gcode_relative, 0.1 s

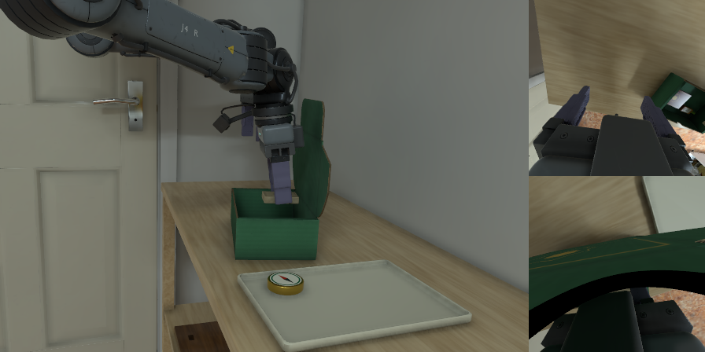R 391 -107 102, 15 -4 -99, -26 -97 0, 39. L 454 211 169, 0 0 -100, 0 -100 0, 94. Camera 82 -801 283, 36 91 -20, 93 -36 5

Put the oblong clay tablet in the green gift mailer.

T1 G91 G1 X1.1 Y-0.3 Z-9.0 A0.0 B0.0 C0.0 S33.2
